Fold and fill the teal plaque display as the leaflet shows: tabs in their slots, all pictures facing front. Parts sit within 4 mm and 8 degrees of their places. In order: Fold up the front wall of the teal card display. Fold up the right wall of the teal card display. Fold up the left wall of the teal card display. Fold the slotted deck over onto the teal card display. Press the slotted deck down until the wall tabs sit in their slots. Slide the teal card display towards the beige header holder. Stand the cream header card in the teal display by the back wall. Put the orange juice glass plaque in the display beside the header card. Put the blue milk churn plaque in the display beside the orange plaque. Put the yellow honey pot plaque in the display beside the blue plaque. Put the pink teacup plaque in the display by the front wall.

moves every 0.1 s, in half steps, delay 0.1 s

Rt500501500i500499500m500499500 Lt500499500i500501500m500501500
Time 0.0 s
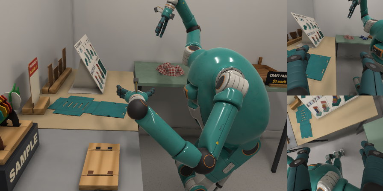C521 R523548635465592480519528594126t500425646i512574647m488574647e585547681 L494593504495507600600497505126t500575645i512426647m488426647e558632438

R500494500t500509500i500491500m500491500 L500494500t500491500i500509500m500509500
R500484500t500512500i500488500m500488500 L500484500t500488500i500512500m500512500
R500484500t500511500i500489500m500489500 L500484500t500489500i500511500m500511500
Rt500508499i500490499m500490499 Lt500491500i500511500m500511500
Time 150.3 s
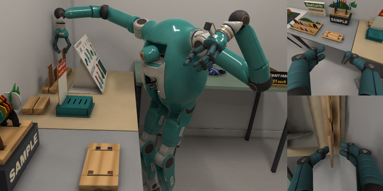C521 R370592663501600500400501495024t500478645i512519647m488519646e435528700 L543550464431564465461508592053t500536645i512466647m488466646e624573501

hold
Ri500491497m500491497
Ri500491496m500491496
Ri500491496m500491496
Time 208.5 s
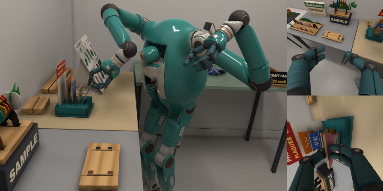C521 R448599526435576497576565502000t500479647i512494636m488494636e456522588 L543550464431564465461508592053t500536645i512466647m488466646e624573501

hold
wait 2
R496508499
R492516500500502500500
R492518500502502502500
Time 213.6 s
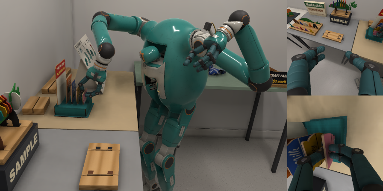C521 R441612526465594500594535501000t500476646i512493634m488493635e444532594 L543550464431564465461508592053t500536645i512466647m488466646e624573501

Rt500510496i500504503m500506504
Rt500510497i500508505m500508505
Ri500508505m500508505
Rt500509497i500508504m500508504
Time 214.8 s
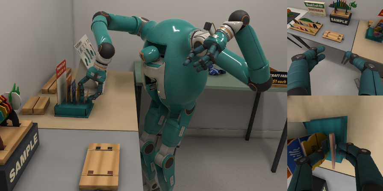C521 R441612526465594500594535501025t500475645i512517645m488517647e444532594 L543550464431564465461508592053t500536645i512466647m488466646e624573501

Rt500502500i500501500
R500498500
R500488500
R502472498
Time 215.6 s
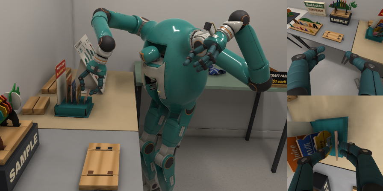C521 R441603525464593500593536501025t500477646i512520646m488519647e444527595 L543550464431564465461508592053t500536645i512466647m488466646e624573501

R547434501
R561436502
R569438501
R561444502500500500500
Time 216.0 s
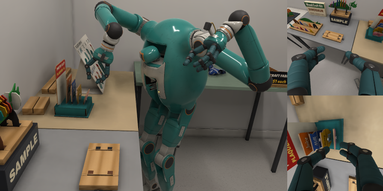C521 R450588526464593500593536501025t500477646i512520646m488519647e447519595 L543550464431564465461508592053t500536645i512466647m488466646e624573501

R536466501
hold
hold
hold
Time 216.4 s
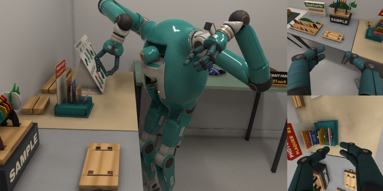C521 R459581526464593500593536501025t500477646i512520646m488519647e451514595 L543550464431564465461508592053t500536645i512466647m488466646e624573501

hold
Rt500495500i500507500m500507500
Rt500487500i500515500m500515500
Rt500482500i500521501m500523500
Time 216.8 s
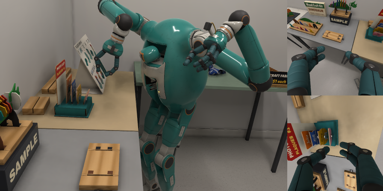C521 R458581526464593500593536501026t500477646i512520646m488520647e451514595 L543550464431564465461508592053t500536645i512466647m488466646e624573501

Rt500478501i500524501m500522501
Rt500475499i500524500m500526500
Rt500470499i500530499m500528499
Rt500473500i500524500m500526500
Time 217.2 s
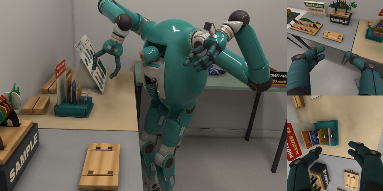C521 R458581526464593500593536501075t500453646i512546648m488545648e451514595 L543550464431564465461508592053t500536645i512466647m488466646e624573501

Rt500482500
Rt500491500
Rt500499500i500506499m500505499
Rt500498499m500503499
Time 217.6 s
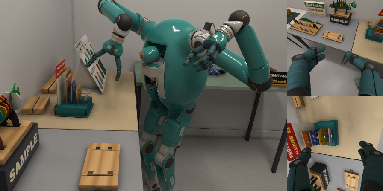C521 R458581526464593500593536501126t500427646i512570647m488571648e451514595 L543550464431564465461508592053t500536645i512466647m488466646e624573501

R502506500
R513536498499500496500i500501500
R521566498500500492500
R523578498500500488500
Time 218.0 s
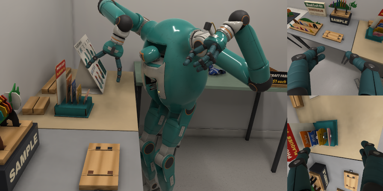C521 R459584526465594499594535501126t500425645i512574647m488574647e451516594 L543550464431564465461508592053t500536645i512466647m488466646e624573501

R516578499501500486500e489540494
R500580502500498488500
R485570501499498494500
R488540500498500498500
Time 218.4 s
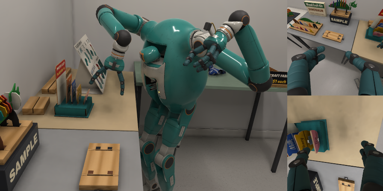C521 R463601526474597500597526502126t500425645i512574647m488574647e448525592 L543550464431564466461508592053t500536645i512466647m488466646e624573501

R496512499
hold
hold
hold
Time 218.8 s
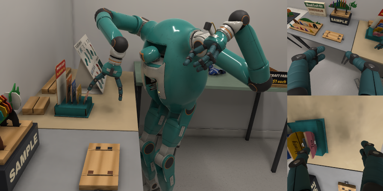C521 R461606526475597499597525502126t500425645i512574647m488574647e447528592 L543550464431564465461508592053t500536645i512466647m488466646e624573501

R500510500
R500520500
R498526500
R496522499
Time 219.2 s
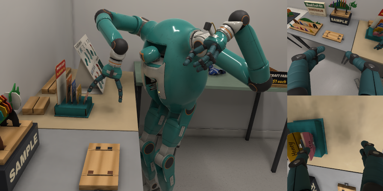C521 R461609526475597499597525502126t500425645i512574647m488574647e447529592 L543550464431564465461508592053t500536645i512466647m488466646e624573501

R494516501t500501501
R489512502t500503502
R487506502t500505503
R487502502t500507503
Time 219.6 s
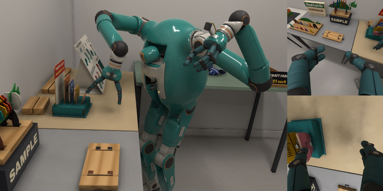C521 R460611526474597499596526502126t500420643i512574647m488574647e447531591 L543550464431564465461508592053t500536645i512466647m488466646e624573501

R487502502t500508503
R487500502t500508503
R487500502t500508503
R487502502
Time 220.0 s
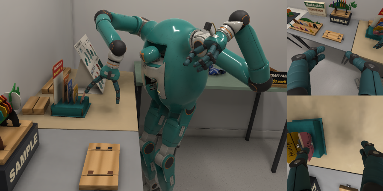C521 R458610526474597499596526502126t500424645i512574647m488574647e447530592 L543550464431564465461508592053t500536645i512466647m488466646e624573501

R489502502
R494502501
R498492502
R500482502t500503501
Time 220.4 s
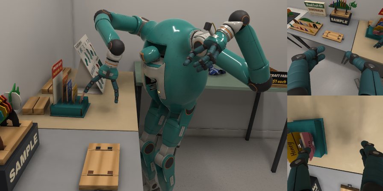C521 R457609526474597499597526501126t500427646i512574647m488574647e446530593 L543550464431564465461508592053t500536645i512466647m488466646e624573501

R506470501t500499500
R514464501t500496499
R522462500t500496498
R524464501
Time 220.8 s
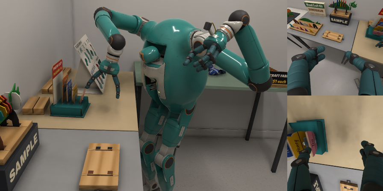C521 R459603526475597499597525502126t500427647i512574647m488574647e446527594 L543550464431564465461508592053t500536645i512466647m488466646e624573501

R516478499
hold
hold
R500500500
hold
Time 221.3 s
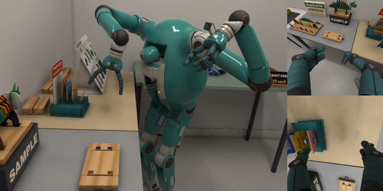C521 R461599526475597499597525502126t500425645i512574647m488574647e447524593 L543550464431564465461508592053t500536645i512466647m488466646e624573501

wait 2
Rt500497498i500501499m500501499
Rt500510504i500490503m500490503
Rt500512504
Ri500490503m500490503
Rt500513504i500490503m500490503
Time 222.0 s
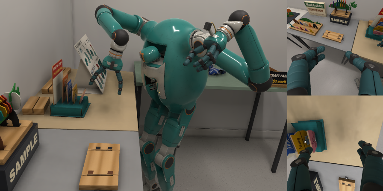C521 R461599526475597499597525502116t500433648i512567649m488566649e447524593 L543550464431564465461508592053t500536645i512466647m488466646e624573501

Rt500513503i500490502m500490502
Rt500513503i500490502m500490502
Rt500512502i500490502m500490502
Rt500510501i500490501m500490501
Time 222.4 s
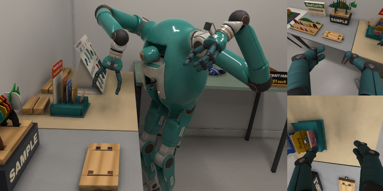C521 R461599526475597499597525502091t500447652i512556651m488556651e447524593 L543550464431564465461508592053t500536645i512466647m488466646e624573501

Ri500490501m500490501
Rt500506500i500490501m500490501
Rt500505500i500490501m500490501
R498500500500500502500t500505499i500490500m500490500
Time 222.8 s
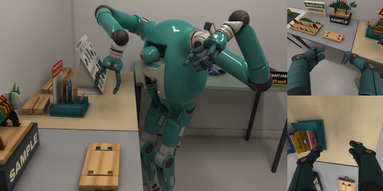C521 R461599526475597499597525502071t500456652i512545653m488544653e447524593 L543550464431564465461508592053t500536645i512466647m488466646e624573501

R484502501499500514500t500505499i500490500m500490500
R469504500501500529500t500505499i500492500m500492500
R464504499501502537500t500506499i500493499m500493499
R462504497499502536500t500506499
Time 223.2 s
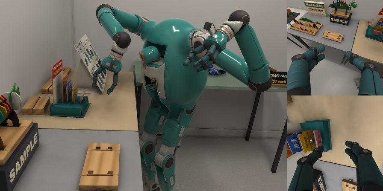C521 R457599526462592499592538501055t500462651i512534653m488534653e449523592 L543550464431564465461508592053t500536645i512466647m488466646e624573501

R462506499499500535500t500505498
R464508499500500531500t500505498i500497499m500497499
R467516500500500518500t500505498i500497499m500497499
R476520499t500505498i500497499m500497499
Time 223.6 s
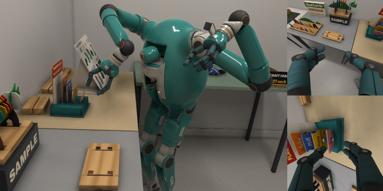C521 R448601526441581499581559501043t500469649i512529652m488529652e454523588 L543550464431564465461508592053t500536645i512466647m488466646e624573501

R485514501t500505498i500497499m500497499
Rt500505498i500497499m500497499
Rt500505498i500497499
Rm500498498
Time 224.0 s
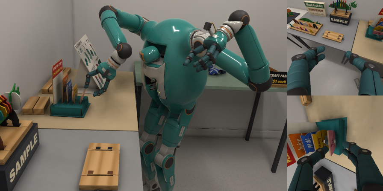C521 R445603526440580499580560501034t500475647i512526650m488526650e454524588 L543550464431564465461508592053t500536645i512466647m488466646e624573501

Rt500502499i500498499m500498499
Rm500498498
Ri500498498m500497498
Ri500498498
R496502499i500498498m500497498
R482508499i500497498m500498499
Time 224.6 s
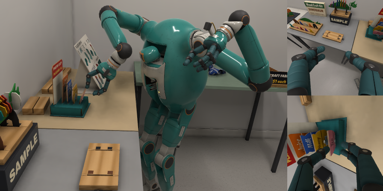C521 R445603526440580499580560501027t500478646i512522648m488521647e454524588 L543550464431564465461508592053t500536645i512466647m488466646e624573501

R467514500
R467516502
R475520501
R486522499
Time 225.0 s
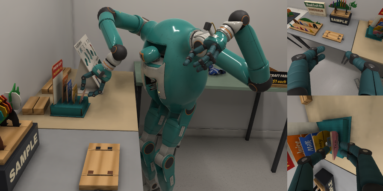C521 R439606526440580500580560501025t500478646i512520646m488520647e451526589 L543550464431564465461508592053t500536645i512466647m488466646e624573501

R492524498
R496526499
R496524501
R498514500
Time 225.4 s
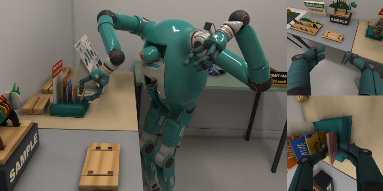C521 R438612526441580500580559501025t500478646i512520646m488520647e451530589 L543550464431564465461508592053t500536645i512466647m488466646e624573501

R500504500
R500500500
hold
Rt500503500i500496501m500496501
Ri500491497m500491497
Ri500491497m500491497
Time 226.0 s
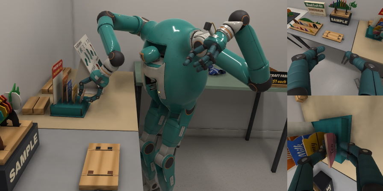C521 R437613526440580499580560501024t500478646i512519647m488519647e451531589 L543550464431564465461508592053t500536645i512466647m488466646e624573501

Rt500502500i500491497m500491497
Rt500503499i500491496m500491496
Rt500504498i500491496m500491496
Rt500505498i500491496m500491496
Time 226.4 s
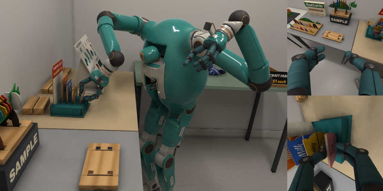C521 R437613526440580499580560501012t500480646i512509643m488509644e451531589 L543550464431564465461508592053t500536645i512466647m488466646e624573501

Ri500492496m500492496
Rt500502499i500492495m500492495
Rt500500501i500492495m500492495
Rt500499501i500492495m500492495
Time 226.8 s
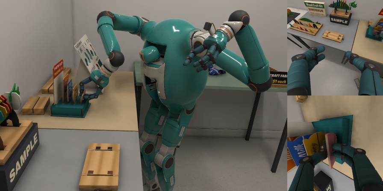C521 R437613526441580499580559501001t500482645i512501639m488501639e451531589 L543550464431564465461508592053t500536645i512466647m488466646e624573501

Rt500500501i500492495m500492495
Rt500502500i500492495m500492495
Rt500505499i500492495m500492495
Rt500508497i500493494m500493494
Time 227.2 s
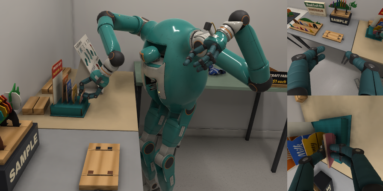C521 R437613526441580499580559501000t500478647i512495636m488495636e451531589 L543550464431564465461508592053t500536645i512466647m488466646e624573501

hold
Rt500505498i500499500m500499500
Rt500508497i500500501
Rt500510497i500500502
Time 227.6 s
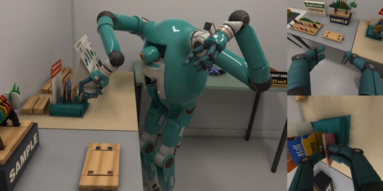C521 R437613526441580499580559501000t500477647i512493634m488493634e451531589 L543550464431564465461508592053t500536645i512466647m488466646e624573501

Rt500511496
R500498500t500511497
R502496500t500512497i500497498m500497498
R502494498
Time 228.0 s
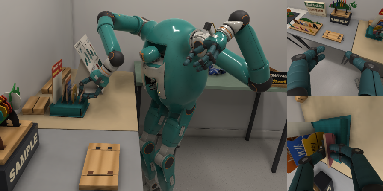C521 R437612526441580499580560501000t500479646i512495636m488495636e451531589 L543550464431564465461508592053t500536645i512466647m488466646e624573501

R500494498500500498500
R498494500499500494500
R496494501500500490500
R494496501500500488500
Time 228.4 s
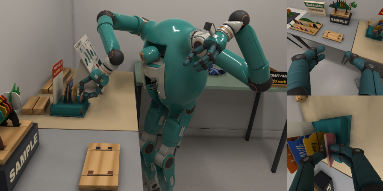C521 R437611525442582499582558501000t500480647i512496637m488496636e450530590 L543550464431564465461508592053t500536645i512466647m488466646e624573501

R494498501500500488500
R494498499501500486500
R494498499501500486500
R494498501500500488500
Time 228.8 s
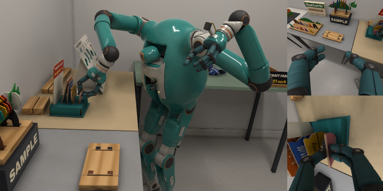C521 R436611525451587500587549501000t500480647i512496637m488496636e447530592 L543550464431564465461508592053t500536645i512466647m488466646e624573501

R496500501500500490500
R498502500500500492500
R498502500499500494500
R498502500
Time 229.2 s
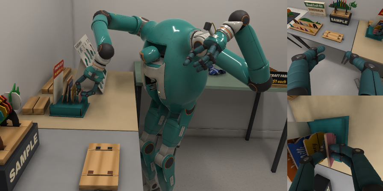C521 R436611525458591500591542501000t500480647i512496637m488496636e445531594 L543550464431564465461508592053t500536645i512466647m488466646e624573501

hold
R500502500
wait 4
R500500500
R500498500
R498496500501500496500
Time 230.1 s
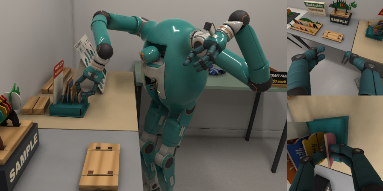C521 R436611525459591499591541501000t500480647i512496637m488496636e444531594 L543550464431564465461508592053t500536645i512466647m488466646e624573501

R498496500501500494500
R498498502501500494500
R498500500499500496500
R498500500499500496500
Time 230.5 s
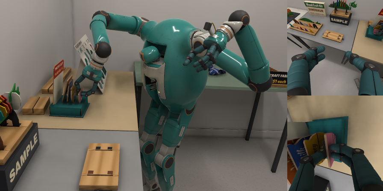C521 R435611526462593500593538501000t500480647i512496637m488496636e443532595 L543550464431564465461508592053t500536645i512466647m488466646e624573501

R498500500501500496500
hold
hold
R500502500
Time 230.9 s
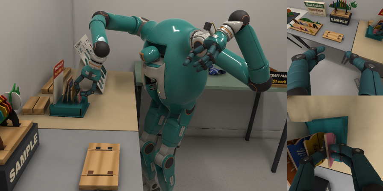C521 R435611525464593500593536501000t500480647i512496637m488496636e443532595 L543550464431564465461508592053t500536645i512466647m488466646e624573501

hold
hold
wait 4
Rt500493500i500495496m500495497
Rt500494499i500493495m500492495
